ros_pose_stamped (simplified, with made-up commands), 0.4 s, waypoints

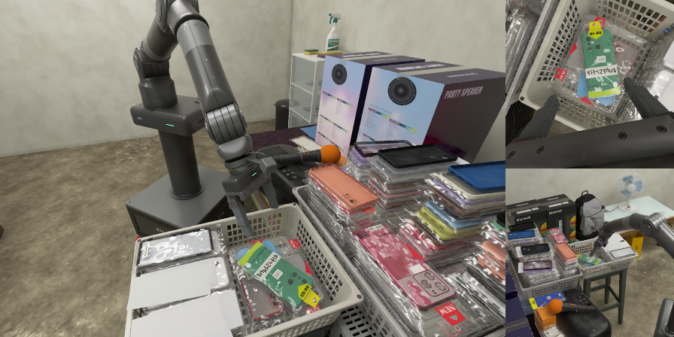R 457 709 315, 8 40 -91, 99 -10 4, 102. Camera 840 898 715, -74 -40 -53, -46 89 -3
pose: {position: {x: 0.4568, y: 0.7089, z: 0.3147}, orientation: {x: -0.722, y: -0.660, z: -0.168, w: 0.123}}
gripper: {position: 0.1020}

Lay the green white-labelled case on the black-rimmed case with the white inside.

pose: {position: {x: 0.4932, y: 0.7574, z: 0.2377}, orientation: {x: -0.759, y: -0.614, z: -0.156, w: 0.152}}
